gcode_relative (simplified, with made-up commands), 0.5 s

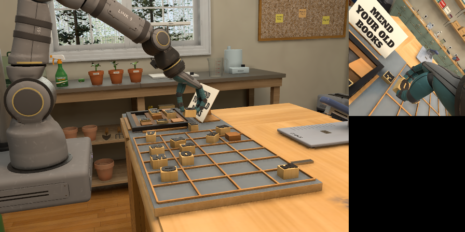R 469 91 96, -7 0 -100, 100 0 -7, 29, tips 13 19 104, 18 61 105, 3 61 105. Base. Camera 224 -803 297, 21 95 -23, 97 -23 -4

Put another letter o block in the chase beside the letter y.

G91 G1 X-48.9 Y92.6 Z-11.2 A0.1 B1.5 C0.1 S14.3
